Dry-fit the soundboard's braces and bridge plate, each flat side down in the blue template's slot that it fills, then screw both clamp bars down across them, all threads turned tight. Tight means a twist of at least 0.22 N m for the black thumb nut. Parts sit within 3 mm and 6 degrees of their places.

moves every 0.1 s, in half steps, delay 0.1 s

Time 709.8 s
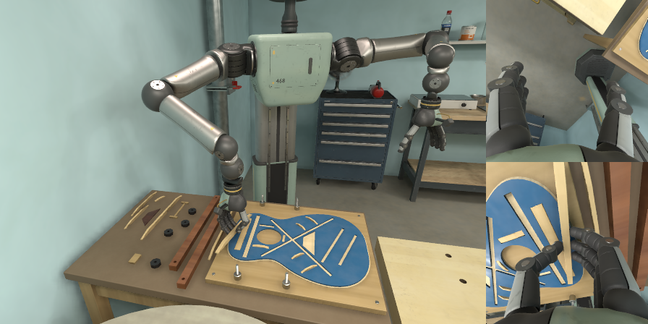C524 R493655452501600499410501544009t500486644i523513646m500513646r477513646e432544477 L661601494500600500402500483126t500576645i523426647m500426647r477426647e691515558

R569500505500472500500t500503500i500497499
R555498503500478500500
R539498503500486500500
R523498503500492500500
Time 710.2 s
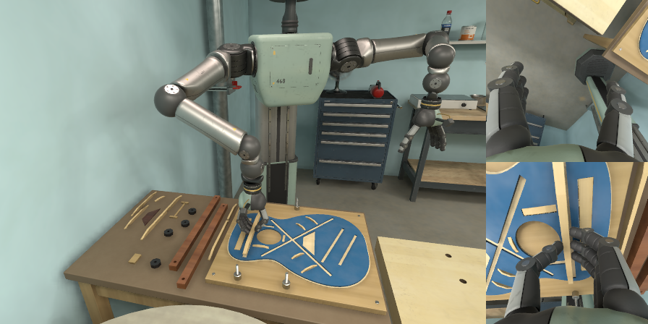C524 R507655453500600499403500526009t500486645i523512646m500512646r477513646e443547469 L661601494499600500402499483126t500576645i523426647m500426647r477426647e691515558

hold
hold
R498500502500500498500
R498500502
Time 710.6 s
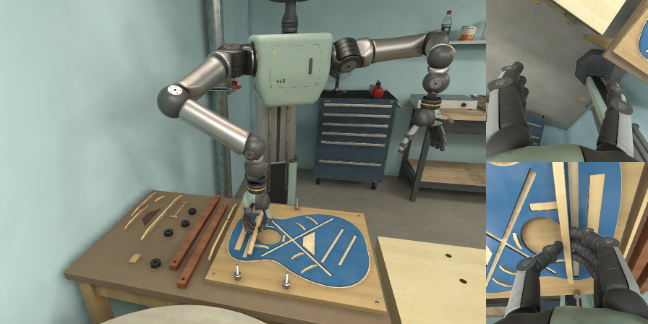C524 R509655453500600499403500523009t500486645i523512646m500512646r477513646e446547467 L661601494499600500402499483126t500576645i523426647m500426647r477426647e691515558

hold
R494500503
R490502503502502500500
R487502506
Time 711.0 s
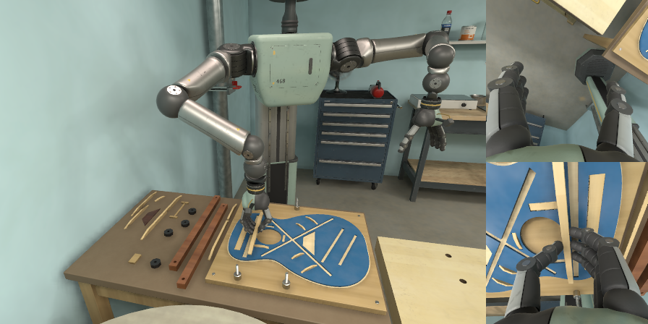C524 R509656453501600500403501523009t500486645i523512646m500512646r477513646e445547468 L661601494499600500402499483126t500576645i523426647m500426647r477426647e691515558

R485502506502502500500
R485506506
R488508503
R492506503
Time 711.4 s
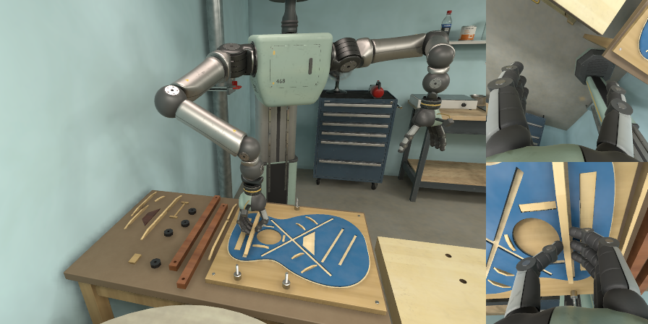C524 R506657454501600501403501525009t500486645i523512646m500512646r477513646e443547469 L661601494499600500402499483126t500576645i523426647m500426647r477426647e691515558

hold
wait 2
R498498500
R498500500500500502500
R498502500
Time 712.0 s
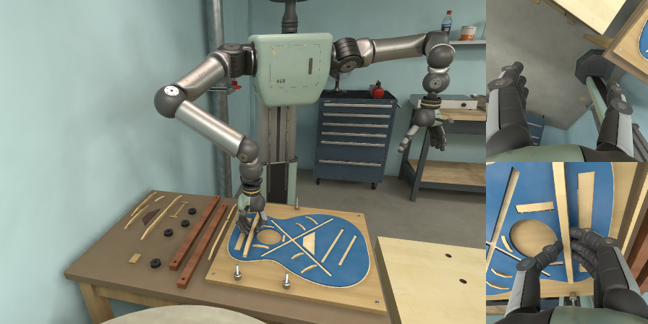C524 R506658454501600501403501524009t500486645i523512646m500512646r477513646e443548469 L661601494499600500402499483126t500576645i523426647m500426647r477426647e691515558

R498504502
R498504502
hold
R498500500498500500500
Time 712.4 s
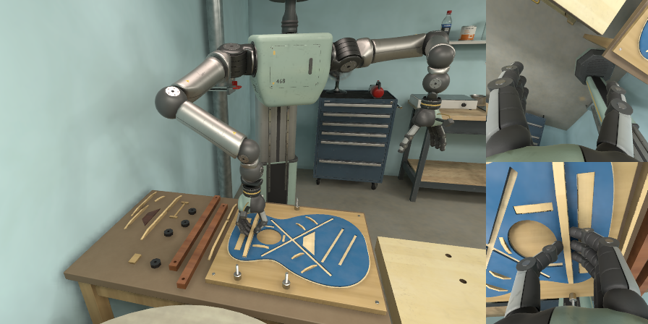C524 R506659454500600501403500524009t500486645i523512646m500512646r477513646e444548469 L661601494499600500402499483126t500576645i523426647m500426647r477426647e691515558

R498500500
R498500500
R498502500
R498502502498500500500
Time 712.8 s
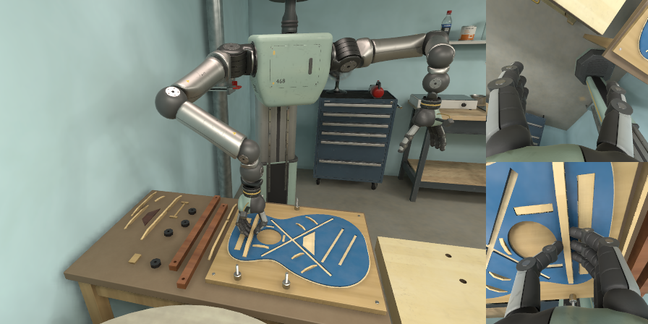C524 R506659453500600500403500524009t500486645i523512646m500512646r477513646e444548469 L661601494499600500402499483126t500576645i523426647m500426647r477426647e691515558

hold
R498500502
hold
hold
Rt500502499i500499499m500499500r500499500
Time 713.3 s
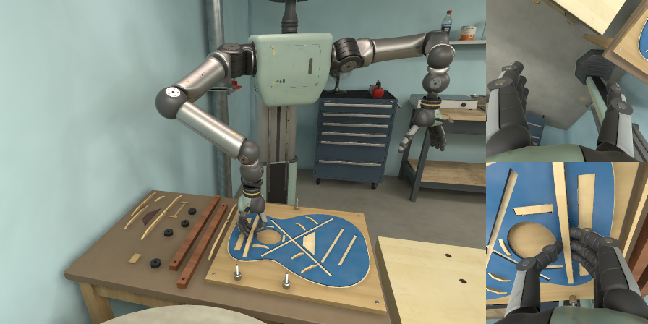C524 R506659454500600500403500524009t500486645i523512646m500512646r477513646e444549469 L661601494499600500402499483126t500576645i523426647m500426647r477426647e691515558

Rt500499500i500499500m500499500r500499500
Ri500501500m500501500r500501500
Ri500501500
Rt500498500i500502500m500502500r500502500
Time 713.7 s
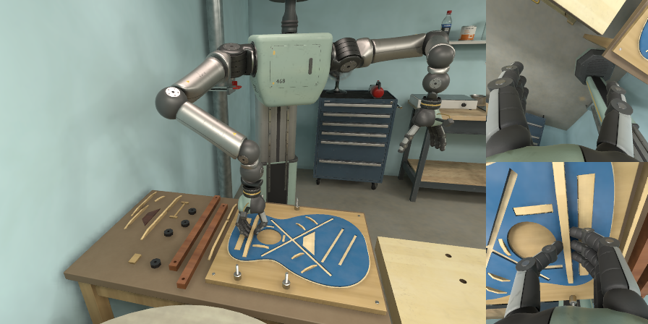C524 R505659454500600500403500524010t500485645i523513646m500513647r477513646e444549469 L661601494499600500402499483126t500576645i523426647m500426647r477426647e691515558

Rr500502500
Rt500495500i500504500m500504500r500504500
Rt500494500r500503500
Rr500502500
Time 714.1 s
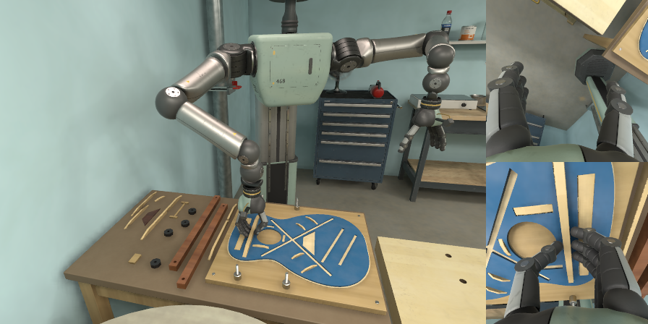C524 R506659454500600500403500524015t500483645i523515646m500516647r477516646e444549469 L661601494499600500402499483126t500576645i523426647m500426647r477426647e691515558

Rt500497500
Rt500499500
Rt500501500
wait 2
R496486502t500503500i500498500m500498500r500498500
R491474505500504500500t500503499
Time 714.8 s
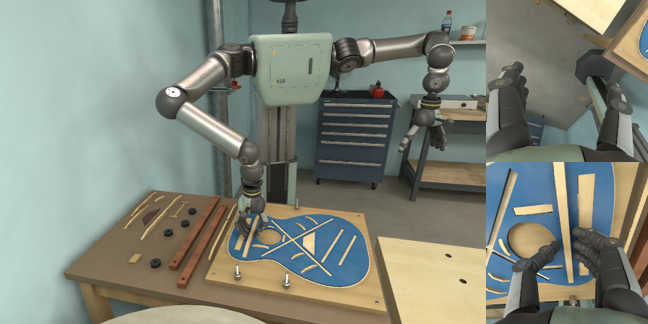C524 R506659454500600500403500524020t500480645i523517646m500518647r477517646e444549469 L661601494499600500402499483126t500576645i523426647m500426647r477426647e691515558

R469468510500518500500t500509497i500495499m500495499r500495499
R446468517500534500500t500501500i500500501m500499500r500499500
R422478524500552500500t500506498i500497499m500497499r500497499
R407492530500568500500t500498501i500501500m500501500r500501500
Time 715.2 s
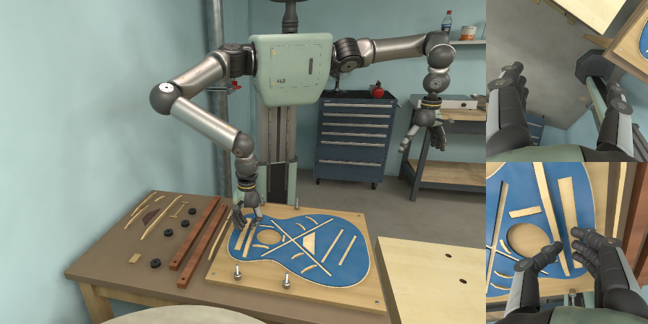C524 R500653455499600500407499537011t500485643i523514646m500514646r477514646e437545472 L661601494499600500402499483126t500576645i523426647m500426647r477426647e691515558

R401498531500574498500t500498501
R403498530500574498500r500502501
R403500530500574500500e444474566
R405500532500574500500
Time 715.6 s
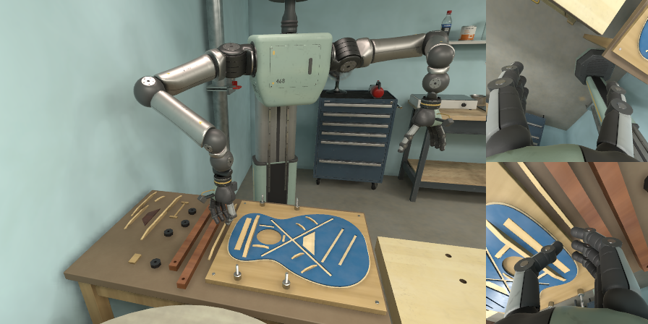C524 R479652461500600500439500579013t500484644i523515646m500515646r477515646e421542487 L660601494499600500402499483126t500576645i523426647m500426647r477426647e691515558

R403498530500574500500
R403498532500574500500
R403498530500574500500
R401500533500574500500
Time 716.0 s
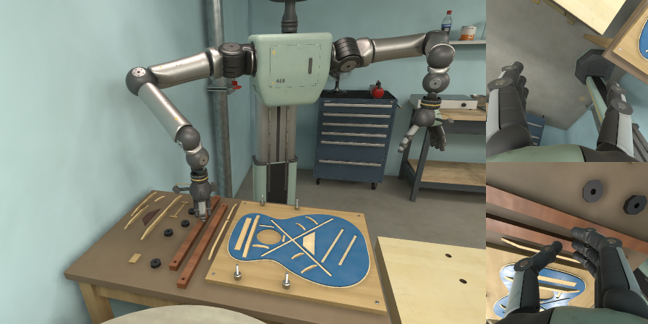C524 R459652467500600500489500599014t500483644i523515646m500515646r477516647e410536503 L661601494499600500402499483126t500576645i523426647m500426647r477426647e691515558

R405500530498572500500
R405500530498572500500
R403498532500576500500
R405498532500574500500
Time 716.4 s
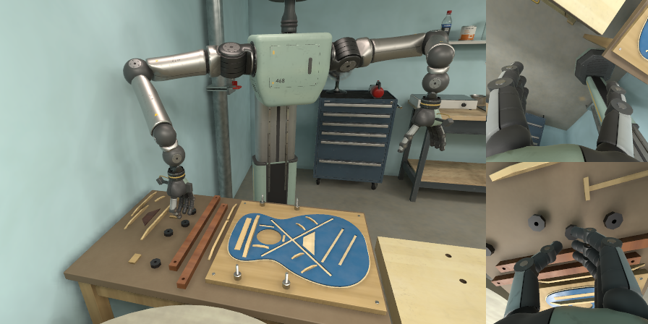C524 R437652473500600500544500590014t500483644i523515646m500515646r477516647e404529518 L660601494500600500402499483126t500576645i523426647m500426647r477426647e691515558

R405500532500572500500
R403500532500574500500
R403504530500576500500
R407508530500572500500e495494525
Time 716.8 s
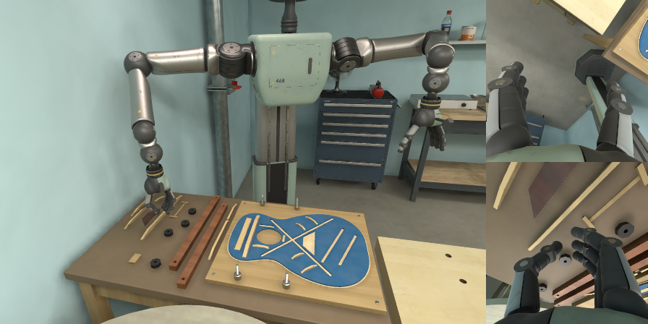C524 R416653480501600500585499552014t500483644i523515646m500515646r477516647e402524528 L660601494500600500402499483126t500576645i523426647m500426647r477426647e691515558

R413516529500568500500
R423522526500562500500
R433524525500556502500
R448520517498544502500
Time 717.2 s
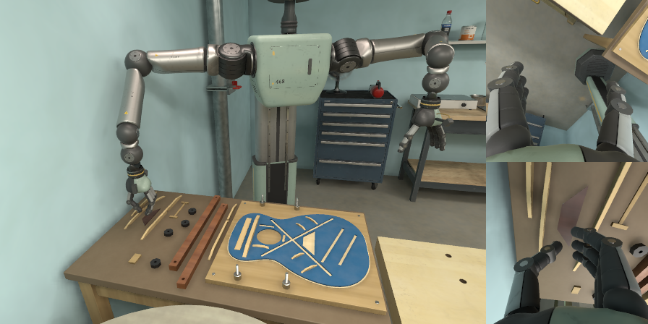C524 R396657486501600501600499498014t500483644i523515646m500515646r477516647e402524530 L660601494500600500402500483126t500576645i523426647m500426647r477426647e691515558

R459514513498532502500
R469510512500520500500
R485506508500510500500
hold
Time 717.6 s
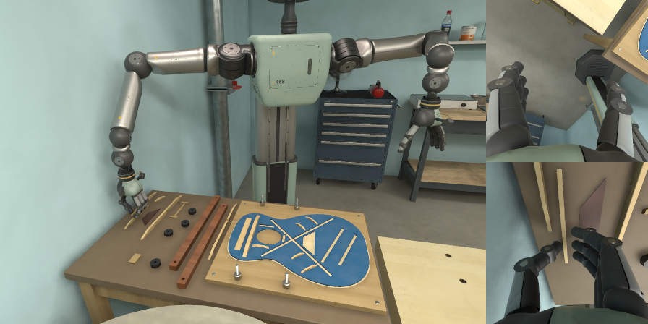C524 R388660488501600500597499477014t500483644i523515646m500515646r477516647e402525529 L660601494500600500402500483126t500576645i523426647m500426647r477426647e691515558

hold
hold
hold
R500506502
R500514502
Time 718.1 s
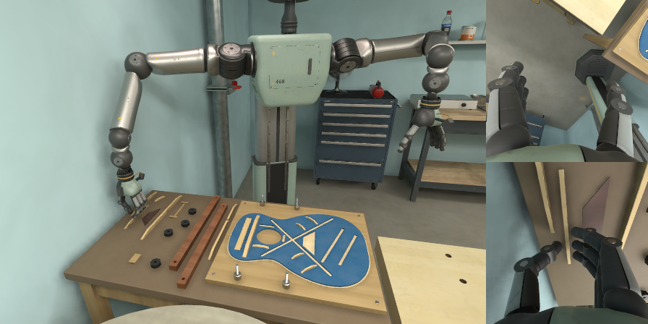C524 R387661489501600500597499476014t500483644i523515646m500515646r477516647e402525529 L660601494500600500402500483126t500576645i523426647m500426647r477426647e691515558

R500516502
R500516502
R500514502
R500512502
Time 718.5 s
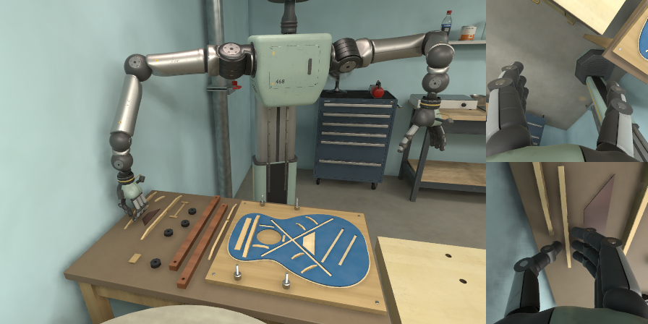C524 R387664488501600500597499476014t500483644i523515646m500515646r477516647e402527526 L660601494500600500402500483126t500576645i523426647m500426647r477426647e691515558

hold
hold
hold
hold
hold
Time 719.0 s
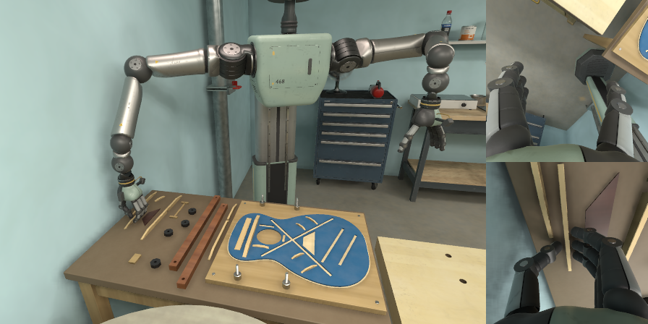C524 R387666488501600500597499476014t500483644i523515646m500515646r477516647e403528525 L660601494500600500402500483126t500576645i523426647m500426647r477426647e691515558

hold
Rt500502501i500497501m500497501r500496500
Rt500504501i500496501m500496501r500495500
Rt500504500i500496500m500495500r500495500
Rt500505500i500494500m500494500r500494500
Rt500506500i500494500m500494500r500494500
Rm500494500r500494500
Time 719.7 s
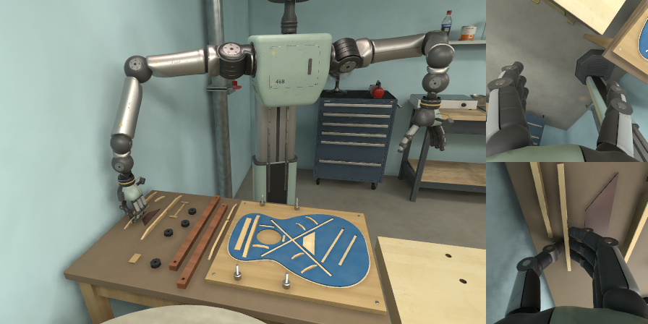C524 R387666488501600500597499476006t500487645i523511647m500511647r477511647e403528525 L660601494500600500402500483126t500576645i523426647m500426647r477426647e691515558

Rt500502499i500499499m500498499r500499499
Rt500505497i500498498m500497498r500498498
Rm500498498
hold
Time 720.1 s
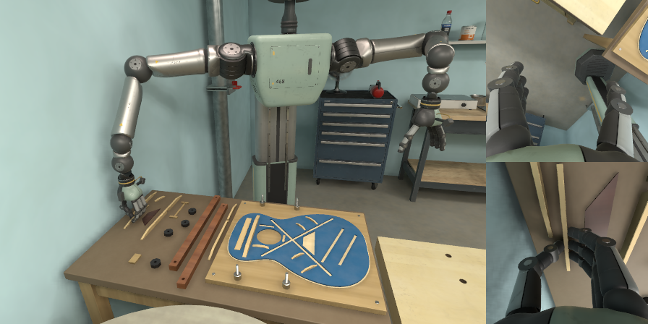C524 R387666488501600500597499476003t500488645i523509647m500509647r477509647e403528525 L660601494500600500402500483126t500576645i523426647m500426647r477426647e691515558

hold
hold
R506486501
R514470498
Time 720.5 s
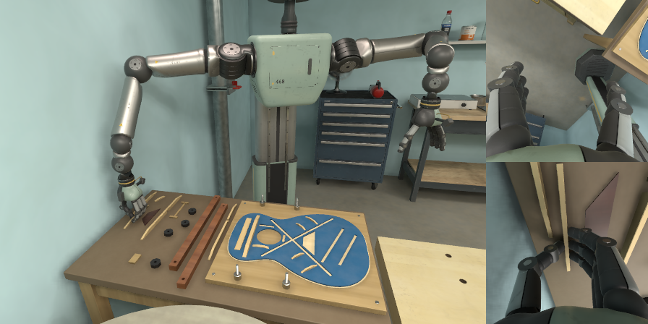C524 R387666489501600500597499476003t500488645i523510647m500509647r477509647e403528525 L660601494500600500402500483126t500576645i523426647m500426647r477426647e691515558

R529454492500502500500
R551448488500504500500
R574456481500506500500
R592470474500506500500
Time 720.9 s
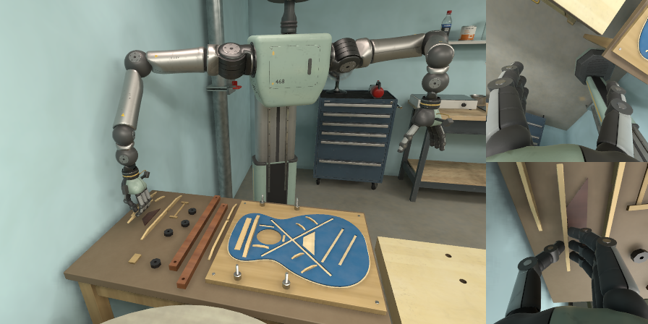C524 R395656486500600500597500474003t500488645i523510647m500509647r477509647e402524530 L660601494500600500402500483126t500576645i523426647m500426647r477426647e691515558

R601484469500506500500
R605494469500506500500
R601500471502504500500
R603498471502504500500
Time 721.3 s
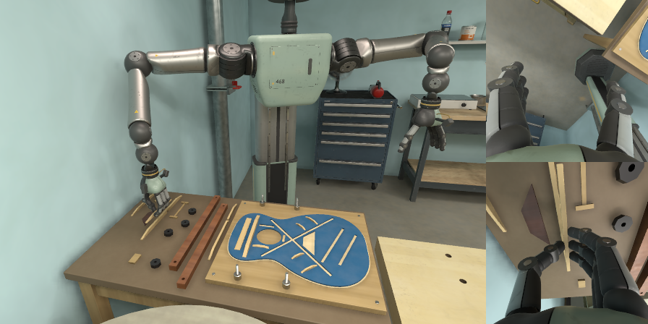C524 R417654480500600500595500470003t500488645i523510647m500509647r477509647e402524528 L660601494500600500402500483126t500576645i523426647m500426647r477426647e691515558

R603498471500506500500
R601498471500506500500
R601498471500506498500e518526435
R601498469500506498500e525520426
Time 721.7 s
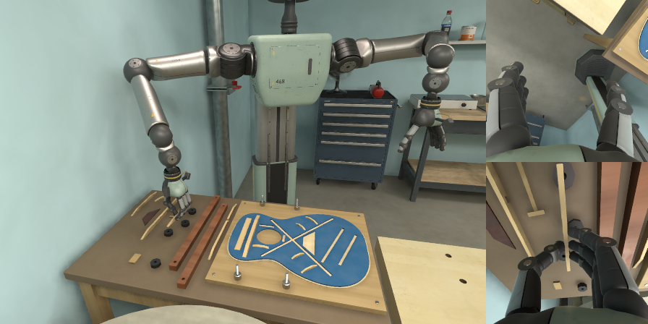C524 R439653473500600501594500466003t500488645i523510647m500509647r477509647e404530518 L660601494500600500402500483126t500576645i523426647m500426647r477426647e691515558

R601498467500506500500e531526424
R603500471500506500500e537530423
R601500473500506500500
R599498471500506500500
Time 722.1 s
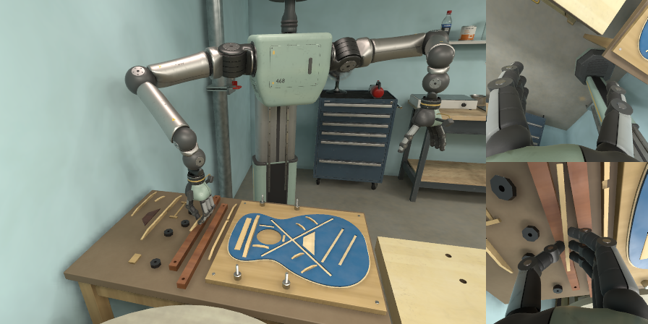C524 R464653465501600501592500462003t500488645i523510647m500509647r477509647e413537498 L660601494500600500402500483126t500576645i523426647m500426647r477426647e691514558

R603498471500506500500
R603498471500506500500
R601498471498506500500e567522425
R601498471e575520426
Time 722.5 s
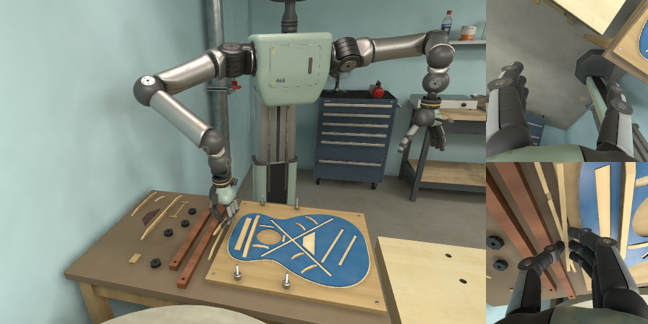C524 R486653459501600500590500457003t500488645i523510647m500509647r477509647e426543482 L661601494500600500402500483126t500576645i523426647m500426647r477426647e691515558

R599498471500504500500e576520434
R601498471500506498500e585522439
R601498471500506500500
R599498471500506500500
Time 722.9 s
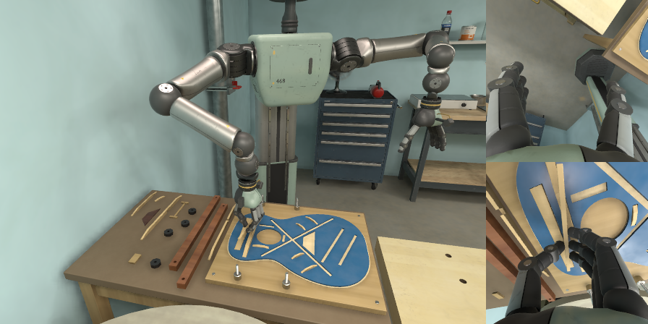C524 R505653453501600500589499454003t500488645i523510647m500509647r477509647e439546471 L661601494500600500402499483126t500576645i523426647m500426647r477426647e691515558

R603498469500506498500
R597498472500506500500
R599498471498506500500
R599498471498506500500e603504471
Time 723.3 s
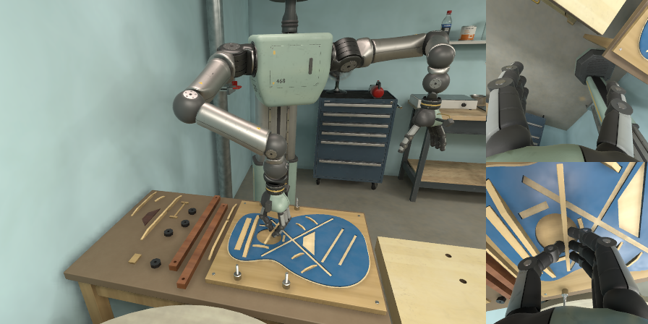C524 R530653446501600501587500450003t500488645i523510647m500509647r477509647e464551460 L661601494500600500402499483126t500576645i523426647m500426647r477426647e691515558

R599498471500506498500
R597498472500506498500
R599500473
R597498472498504500500
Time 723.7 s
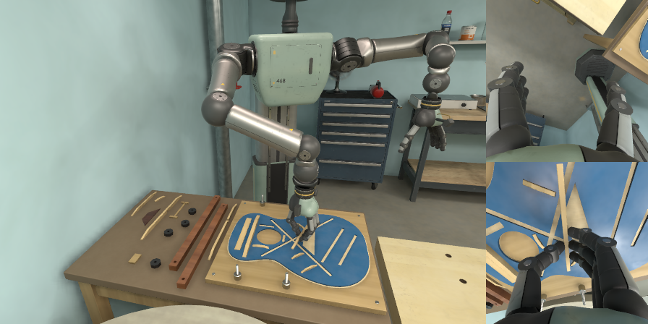C524 R552653440501600501585500447003t500488645i523510647m500509647r477509647e486552457 L661601494499600500402499483126t500576645i523426647m500426647r477426647e691515558

R593500472498506500500
R586502475498506500500
R572504481498504498500
R557508485498504498500
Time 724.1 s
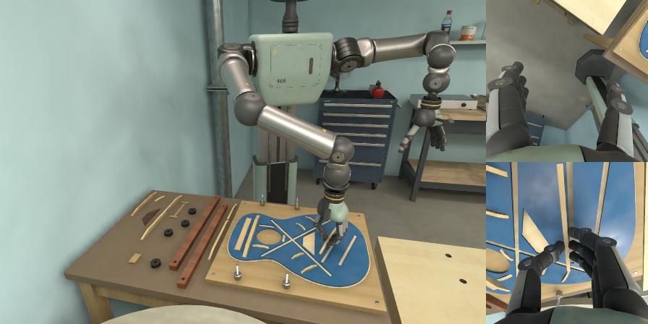C524 R570654434500600501583500444003t500488645i523510647m500509647r477509647e504553459 L661601494499600500402499483126t500576645i523426647m500426647r477426647e691515558

R543510487
R531508490
R516504496
hold
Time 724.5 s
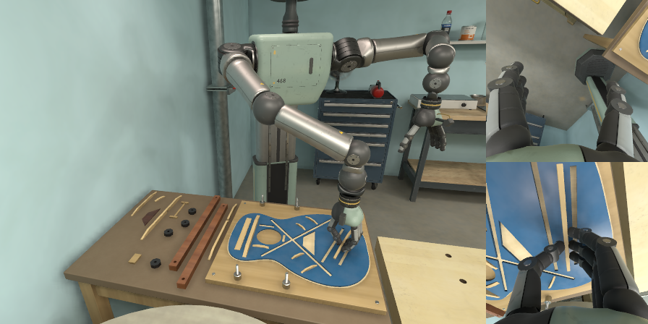C524 R579656431501600500582500442003t500488645i523510647m500509647r477509647e518553463 L661601494499600500402499483126t500576645i523426647m500426647r477426647e691515558

hold
hold
hold
hold
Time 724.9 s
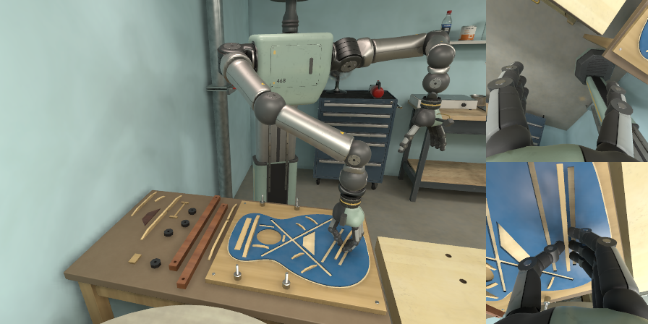C524 R579656431501600500582499442003t500488645i523510647m500509647r477509647e519554464 L661601494499600500402499483126t500576645i523426647m500426647r477426647e691515558

R497498504
hold
R494498503
hold
R496498502
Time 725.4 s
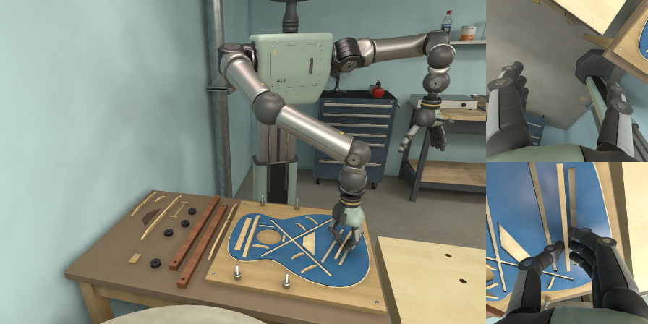C524 R579656432501600500582499442003t500488645i523510647m500509647r477509647e519554463 L661601494499600500402499483126t500576645i523426647m500426647r477426647e691515558

hold
R500500502
R504502498498500500500
R507502495
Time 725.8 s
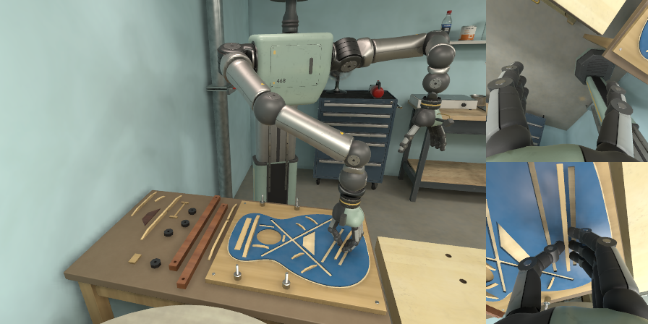C524 R579657431501600500582499442003t500488645i523510647m500509647r477509647e519554463 L661601494499600500402499483126t500576645i523426647m500426647r477426647e691515558

R507502493496498501500
R505504495
R504508498
R502506500500500498500
